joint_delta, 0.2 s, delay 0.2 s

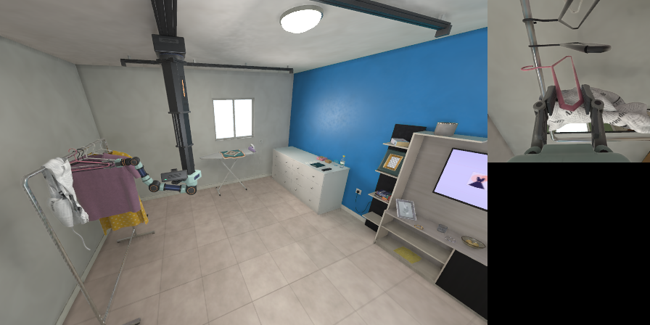R joints 56 98 67 4 -75 -91, 397 -565 1431, 61 -79 0, 0 0 -100, 44. Torso joints 20. Base. Camera 1303 1029 1938, -89 -29 -36, -30 95 -2

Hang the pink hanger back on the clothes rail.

R497476487498540498491 B500500500
